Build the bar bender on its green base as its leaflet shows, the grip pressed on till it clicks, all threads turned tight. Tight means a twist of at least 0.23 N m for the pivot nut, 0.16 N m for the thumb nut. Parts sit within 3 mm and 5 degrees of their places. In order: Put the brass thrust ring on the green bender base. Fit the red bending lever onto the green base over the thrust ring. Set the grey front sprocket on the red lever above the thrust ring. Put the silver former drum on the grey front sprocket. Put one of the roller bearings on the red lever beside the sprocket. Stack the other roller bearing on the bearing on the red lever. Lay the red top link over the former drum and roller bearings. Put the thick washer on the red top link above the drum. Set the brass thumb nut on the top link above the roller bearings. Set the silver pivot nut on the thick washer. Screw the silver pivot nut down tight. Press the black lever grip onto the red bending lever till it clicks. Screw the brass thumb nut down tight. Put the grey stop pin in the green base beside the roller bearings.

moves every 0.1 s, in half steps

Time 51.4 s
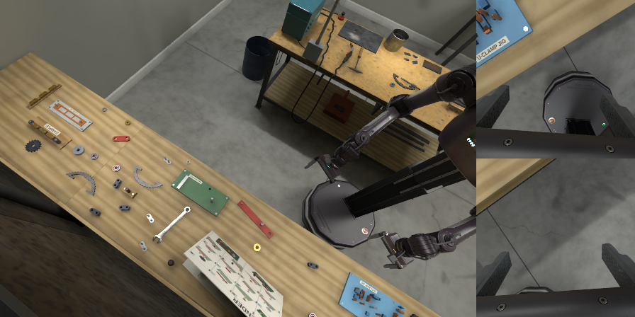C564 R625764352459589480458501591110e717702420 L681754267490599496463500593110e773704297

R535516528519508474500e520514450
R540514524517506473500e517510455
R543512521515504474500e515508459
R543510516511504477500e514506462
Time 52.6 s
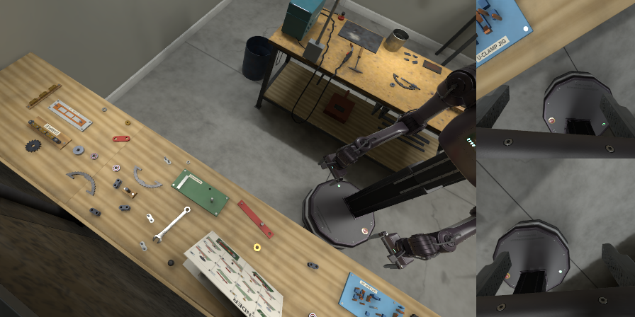C564 R645769360500600500463500593110e726705401 L681754267490599496463500593110e773704297

hold
hold
R489500468501490498486 L480512510501498498490
R475500432501480498467 L454526522503494495475
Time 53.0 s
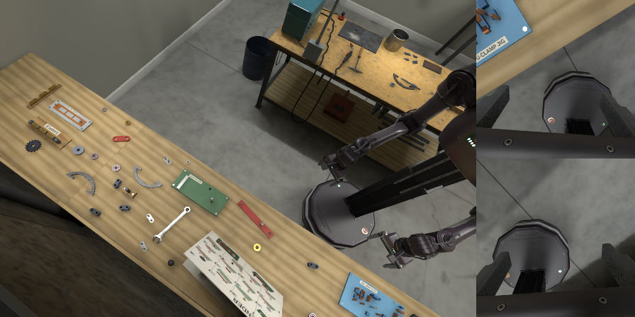C564 R645769357500600500461500592110e723705400 L680755268491599496463500593110e771704295

R465498408500472500500 L432536530503490493500
R460500394500468500460 L422542533505488494462
R461498392500468500460 L424542534505488494500
R466496399500470500460 L433536534503490493463
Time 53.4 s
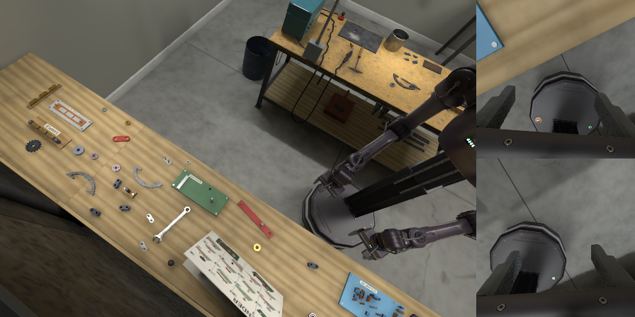C564 R636770335501600501441500581077e707705390 L663764274497600499455499589089e755706290

R475496419499476502473 L449526529503492495500
R482496445497484501500 L465518521502496496500
R493498472497492501500 L483508512
hold
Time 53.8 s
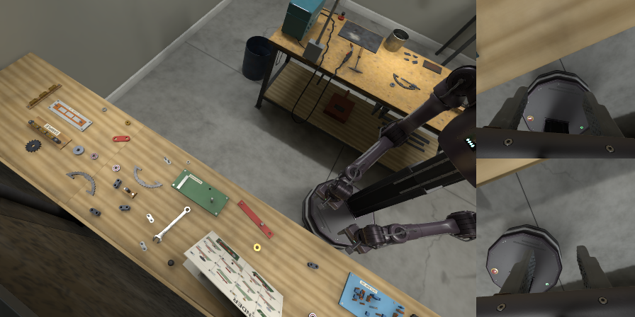C564 R631769322500600500431500572050e697702383 L655769279501600500452500588066e744705289

R504498502500500500500
hold
L502500501
B503497504
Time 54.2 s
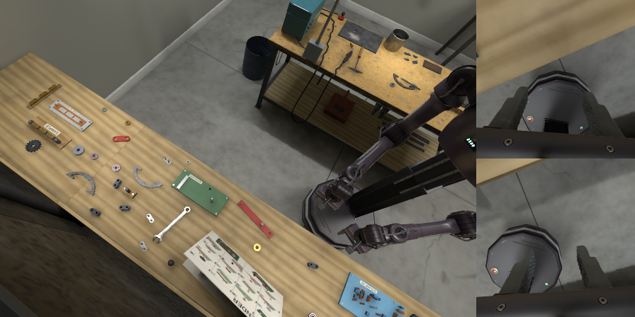C564 R631769322500600500431500572050e697702382 L655769279500600500452500588066e744705289

B508490510
L499498502500498500500 B515483517
B521477524
B527471531
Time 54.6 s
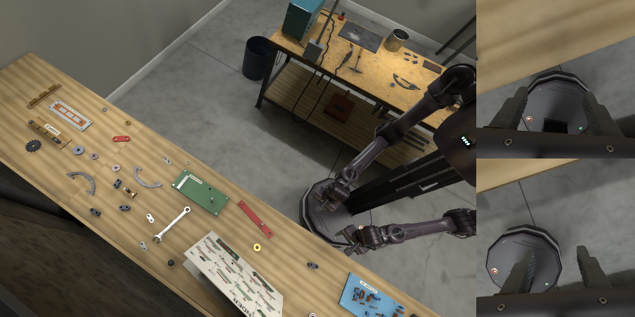C564 R626769320500600500427500569050e688702383 L651769278500600500447500585066e739705293

B531466536
B536461541
B539458545
B543455549
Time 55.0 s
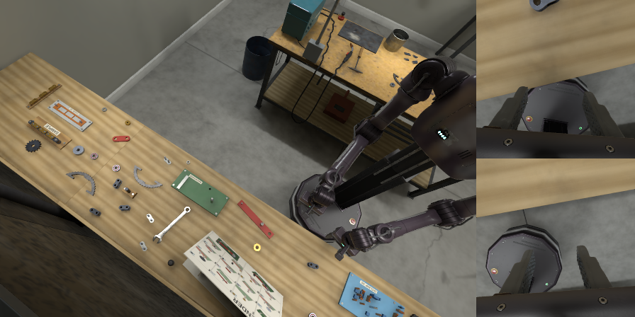C564 R609769314500600500419500559050e663702385 L639769275500600500437500578066e726705301

B545453552
B547451554
B547450554
B547450553
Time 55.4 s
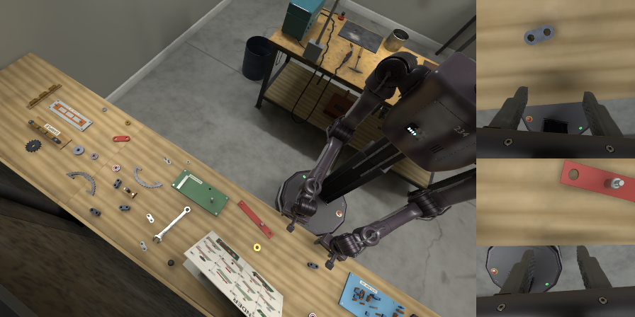C564 R589769303500600500411500545050e632702381 L625769270500600500425500566066e707705309

B546452552
B544454551
B541457548
B537460543
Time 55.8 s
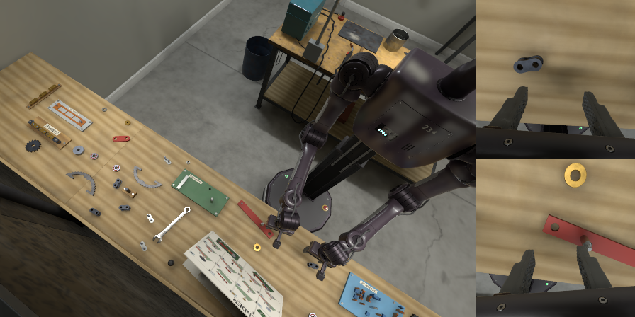C564 R572769289500600500405500531050e602702374 L613769262500600500416500554066e688705314

B533464538
B528469533
B523475527
B517481520
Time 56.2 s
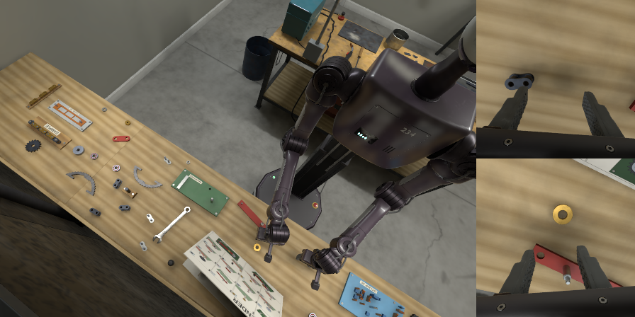C564 R562769279500600500402500521050e584702366 L606769256500600500411500545066e675705315

B511487513
B505494506
hold
hold
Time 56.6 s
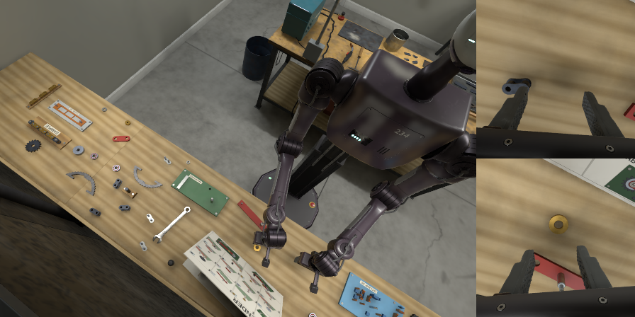C564 R560769276500600501402500518050e579702364 L604769255500600500410500543066e672705316

hold
L500500500
hold
hold
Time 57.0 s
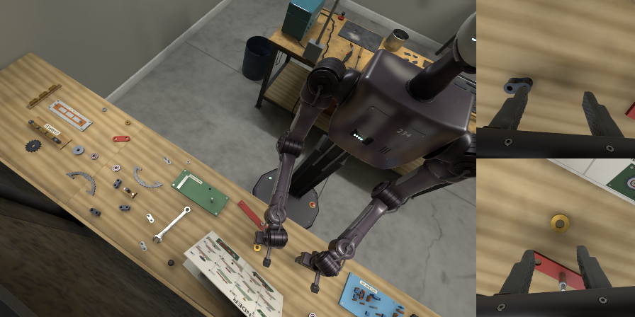C564 R560769276500600501402500518050e579702364 L605769255500600500410500543066e672705315

hold
hold
hold
R492528489
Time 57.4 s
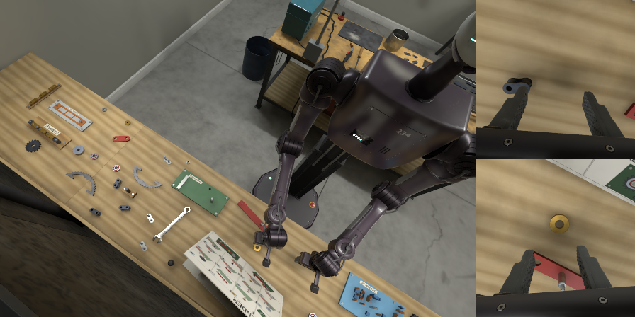C564 R560769276500600500402500518050e579702364 L605769255500600500410500543066e672705315

R482558478
R486566482
R496556494497500501500
R501532503
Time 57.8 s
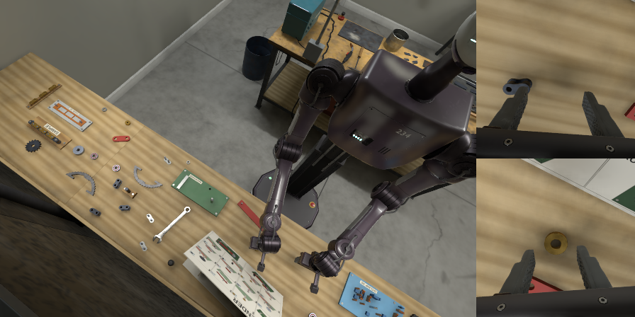C564 R558783273500600501402500518050e575700357 L604769254500600500410500543066e671705315

hold
hold
hold
hold
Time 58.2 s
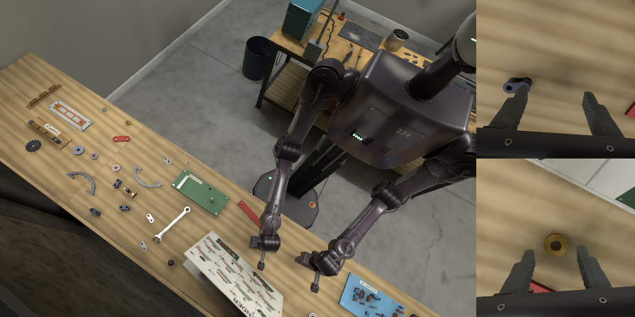C564 R558784273500600500402500518050e575700357 L605769255500600500410500543066e672705315

hold
R500514500
R500530500
R502532501501500498500
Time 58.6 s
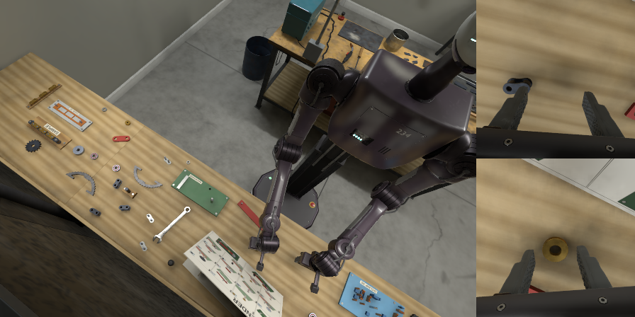C564 R557787273500600500402500519050e575699355 L604769255500600500410500543066e671705315

R502526501501500498477
hold
R501502503
hold
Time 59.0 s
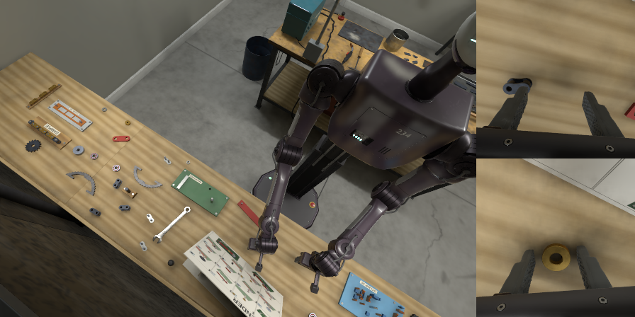C564 R558791272501600500402501518050e574698353 L604769255500600500410500543066e672705315

hold
hold
hold
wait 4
R501498503
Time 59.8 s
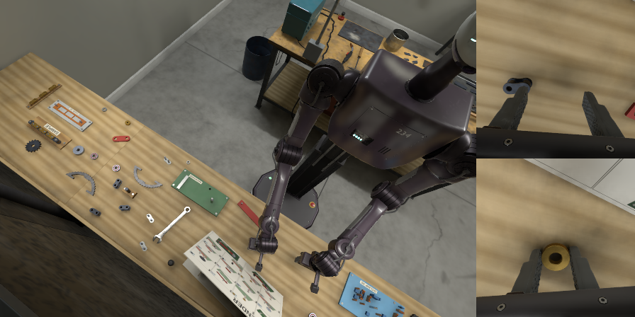C564 R558791272501600500402501519033e574698353 L605769255500600500410500543066e672705315

R502496505
hold
hold
hold
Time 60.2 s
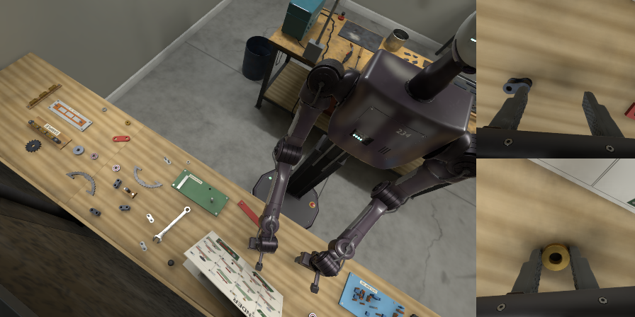C564 R558791273501600500402500519033e574698354 L604769255500600500410500543066e672705315

R502462501
R499424502499500502500
R492400512
R479396525
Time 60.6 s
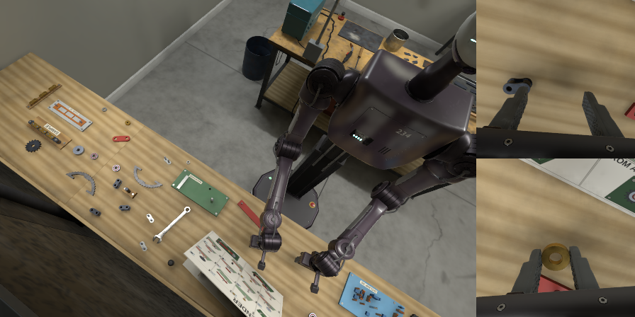C564 R556774274500600499402500519033e576701360 L605769255500600500410500543066e672705315

R452416548
R429448570
R416476582
R413494585
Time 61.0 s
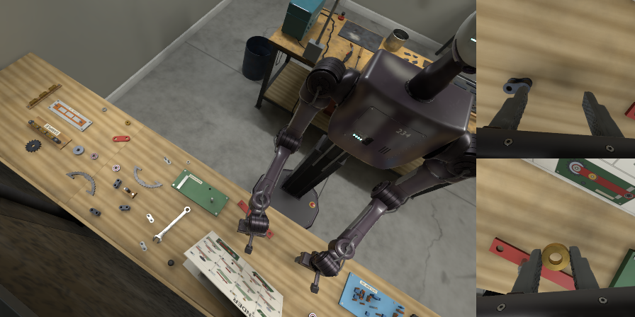C564 R541764289500600500402500519033e578704370 L604769255500600500410500543066e671705315

R410500586
R413500585
R414498583
R414498583
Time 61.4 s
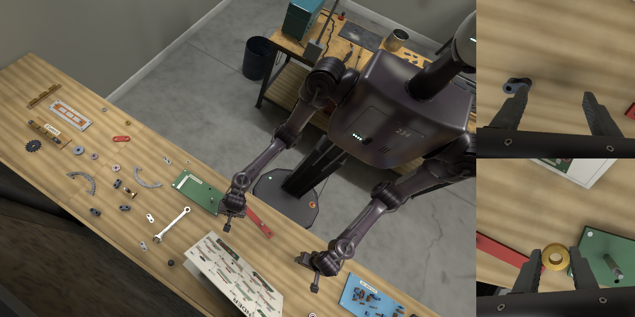C564 R521764307500600500402500519033e578705376 L604769255500600500410500543066e671705315

R414498583
R417498580
R434498564499498502500
R453498546
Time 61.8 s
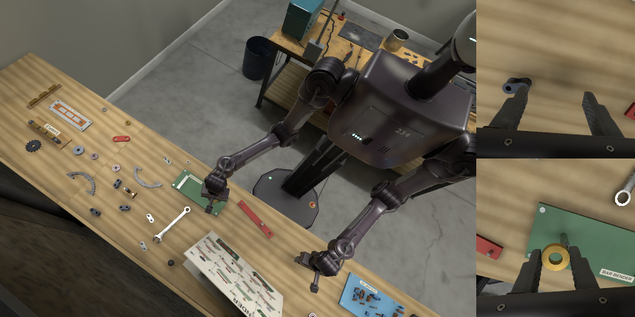C564 R505765323500600499402500518033e575705378 L604769255500600500410500543066e671705315

R476498526502500501500
hold
hold
R504496500
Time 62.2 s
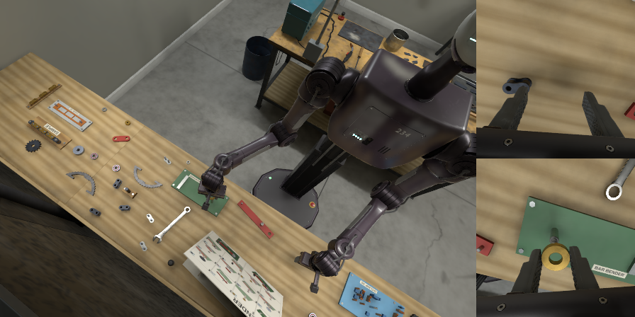C564 R503765325500600500402500518033e574704378 L604769255500600500410500543066e671705315

R504500500
R505518498
R504536495
R504542497
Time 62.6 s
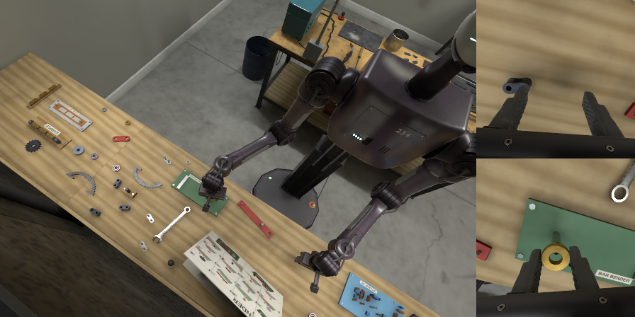C564 R503770324500600500402500518033e572704379 L604769255500600500410500543066e671705315

R503536499
R504520502
hold
hold
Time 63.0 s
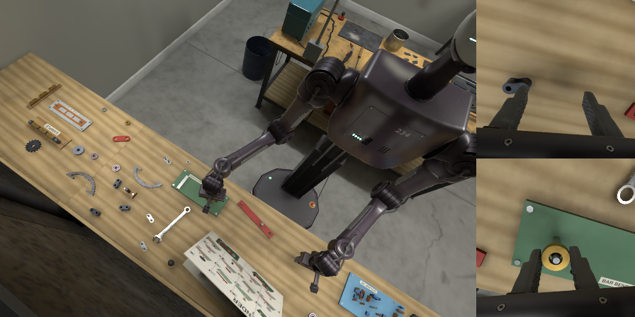C564 R503774324500600500402500518033e571704380 L604769255500600500410500543066e671705315

hold
R503498499
hold
hold
R502500501
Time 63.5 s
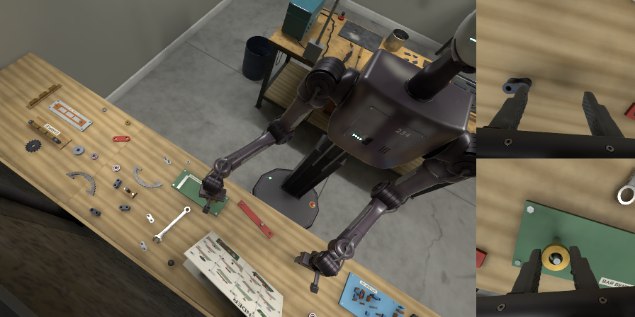C564 R503774324500600500402500518033e571704380 L604769255500600500410500543066e671705315

R502504501
R502508501
R502514501
R503524499498500499500
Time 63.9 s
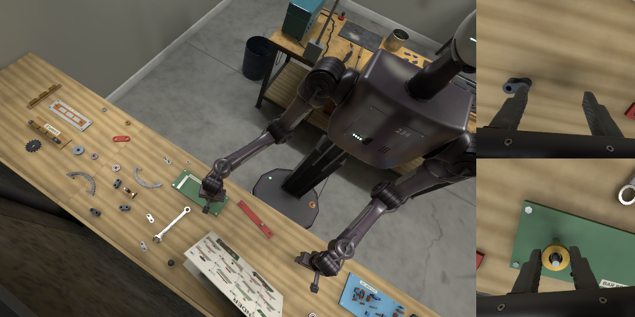C564 R503777324500600500402500518033e570704380 L604769255500600500410500543066e671705315

R503528499
R503528499
R503528499
R503528499
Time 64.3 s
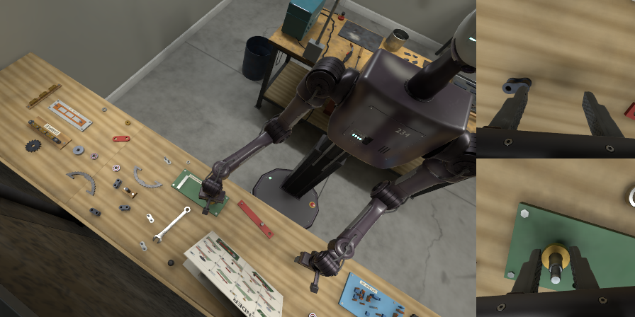C564 R503784324500600500402500518033e567703381 L604769255500600500410500543066e671705315

R503522499
R503510499
R503502499500500500511
hold
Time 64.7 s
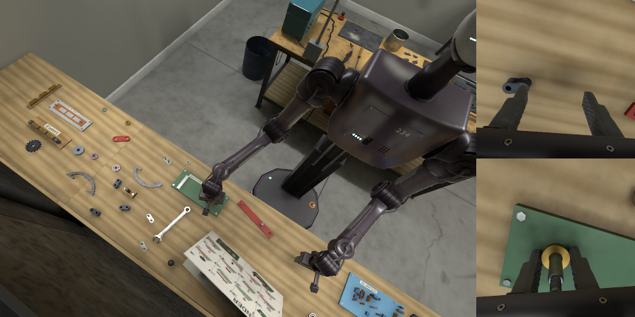C564 R503787324500600500402500518033e566703380 L604769255500600500410500543066e671705315

hold
hold
hold
hold
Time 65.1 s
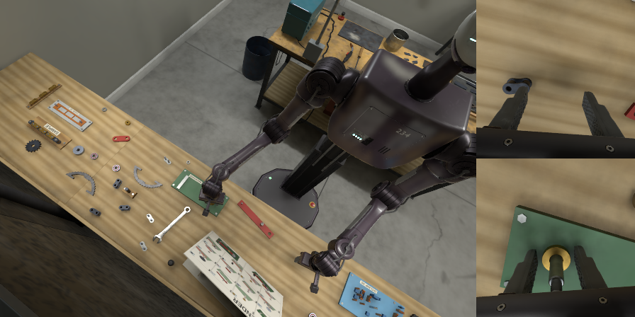C564 R503787324500600500402500518044e566703380 L604769255500600500410500543066e671705315

hold
hold
hold
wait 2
R504498500
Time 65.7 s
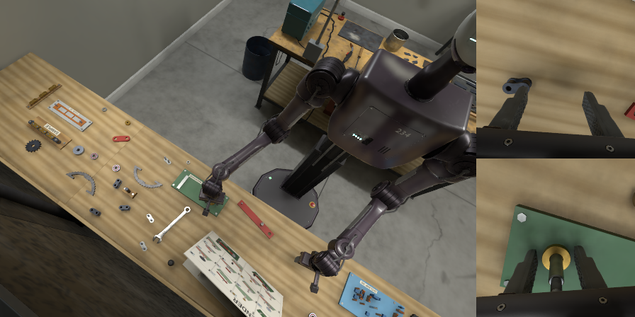C564 R503787324500600500402500518044e566703380 L604769255500600500410500543066e671705315

hold
hold
hold
R503464499
R503428499
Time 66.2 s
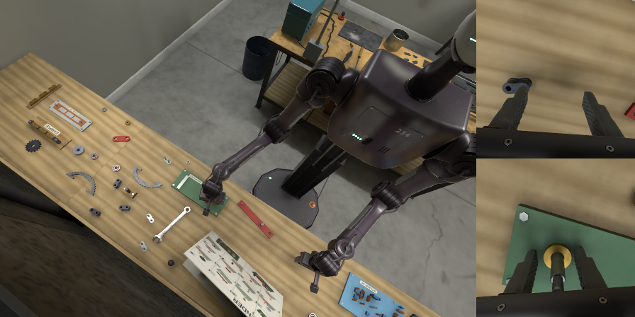C564 R503784324500600500402500518044e567703381 L604769255500600500410500543066e671705315

R505402498499498502500
R515394496498494504500
R550420484499478502500
R585458470500462500503
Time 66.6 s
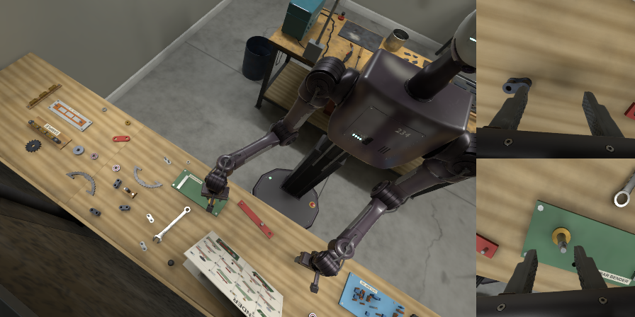C564 R508764322499600499401499510044e576705379 L604769255500600500410500543066e671705315

R606488460502452501500
R610504460502450501500
R610510460501450498500
R610512460501448498500
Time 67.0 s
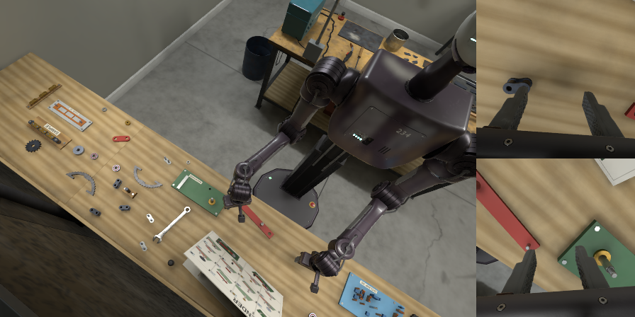C564 R531764313499600499404499474047e584706383 L604769255500600500410500543066e671705315

R610512460501448498500
R608512459501450498500
R600524462501454498500
R585538470500462500500
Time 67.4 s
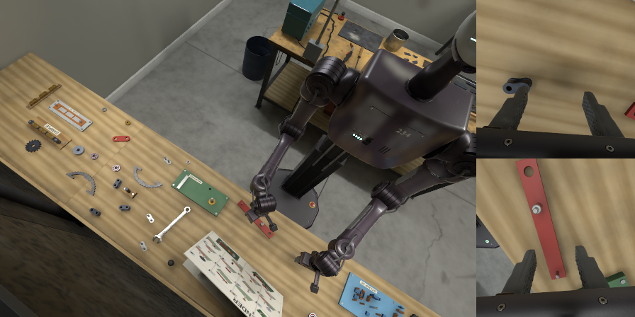C564 R554768304500600500420500440047e584706385 L605769255500600500410500543066e671705315

R553544483500476500500
R520542494
R504524500
hold
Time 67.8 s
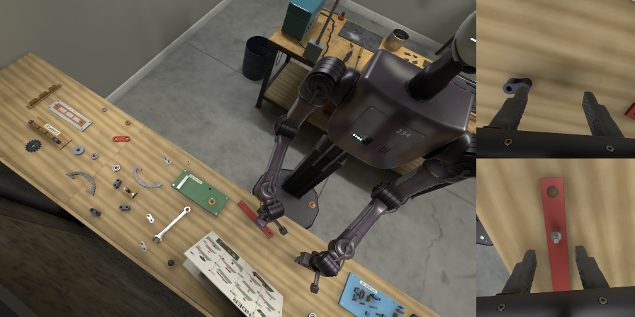C564 R561776301499600500427500431047e578705385 L604769255500600500410500543066e671705315

R500498500
hold
R500504500
R500532500
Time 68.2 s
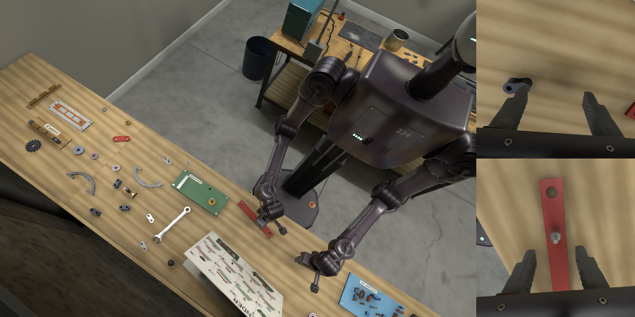C564 R561777301500600500427500431047e578705385 L605769255500600500410500543066e671705315

R500558500498498499500
R500564500
R499552502500500500474
R501530503
